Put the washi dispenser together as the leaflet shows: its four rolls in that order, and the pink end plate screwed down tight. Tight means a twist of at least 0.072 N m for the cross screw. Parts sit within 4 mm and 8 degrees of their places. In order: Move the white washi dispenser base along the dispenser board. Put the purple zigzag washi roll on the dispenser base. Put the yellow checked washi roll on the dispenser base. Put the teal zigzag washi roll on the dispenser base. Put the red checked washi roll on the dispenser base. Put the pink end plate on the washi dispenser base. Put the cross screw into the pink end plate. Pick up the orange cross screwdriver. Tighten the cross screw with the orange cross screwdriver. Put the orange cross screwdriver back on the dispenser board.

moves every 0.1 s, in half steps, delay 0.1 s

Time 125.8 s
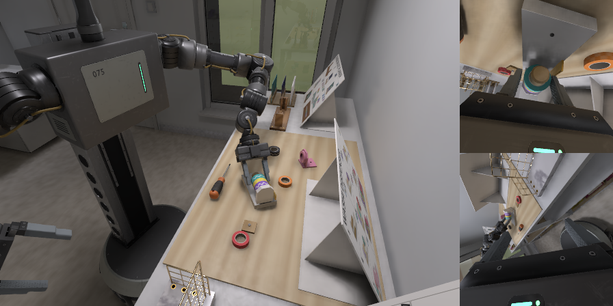C536 R412614317571563532452576457110e307585319 L521646405518571431597499524057e528582512

hold
hold
hold
L498472508
L496442516501504498500e507452508
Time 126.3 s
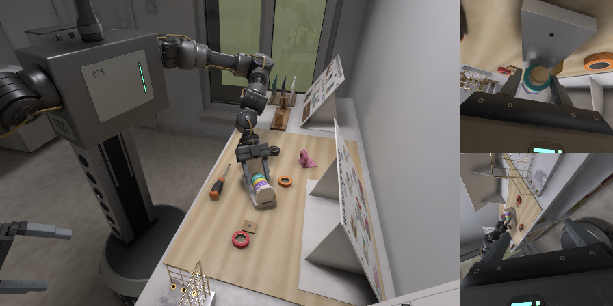C536 R412614317571563532452576457110e307585319 L521646405518571431597499524057e528582513

L494420512505518485500
L491422500511536470500
L487438482515558452500
L486454470517572439500
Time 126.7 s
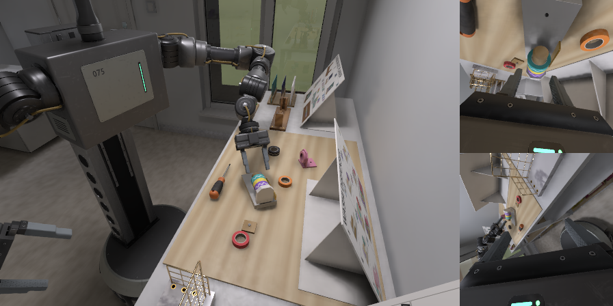C536 R412614317571563532452576457110e308585319 L520633407517571432599490513057e530572513

L482470460518578433500e508458444
L480476452518580433509e508462435
L479486444518580433500e507466425
L478492437516582434500e500474424
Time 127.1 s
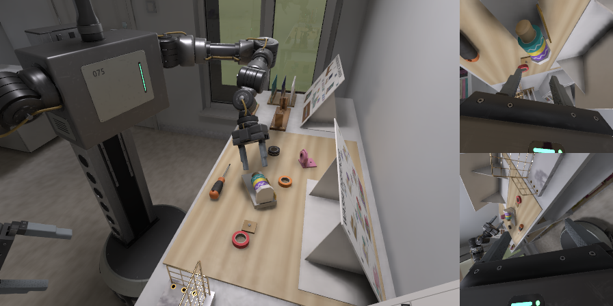C536 R412614317571563532452576457110e307584319 L516625399513574434573448456061e532562499

L476502432516582434500e495478417
L475504429514584433500e493482416
L475514429513582435500e489488416
L475520429510584436500e488490418
